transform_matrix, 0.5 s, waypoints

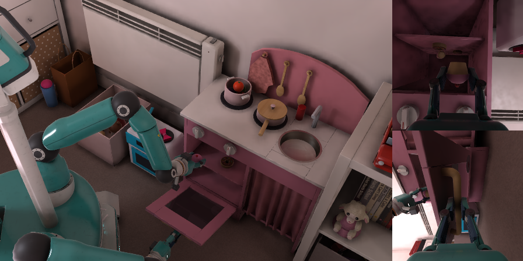R 504 12 153, 71 71 0, 1 0 -100, 13. L 608 222 331, 61 61 -50, -71 70 0, 46. Camera 373 -817 1625, 15 67 -73, 98 -18 3
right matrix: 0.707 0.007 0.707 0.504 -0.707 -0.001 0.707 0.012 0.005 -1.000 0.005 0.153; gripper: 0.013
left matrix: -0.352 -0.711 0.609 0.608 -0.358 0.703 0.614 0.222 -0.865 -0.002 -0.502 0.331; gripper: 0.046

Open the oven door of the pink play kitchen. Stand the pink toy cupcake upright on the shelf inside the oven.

right matrix: 0.707 -0.001 0.707 0.505 -0.707 -0.004 0.707 0.011 0.003 -1.000 -0.003 0.152; gripper: 0.000
left matrix: -0.350 -0.708 0.613 0.655 -0.357 0.706 0.612 0.291 -0.866 -0.004 -0.500 0.272; gripper: 0.040
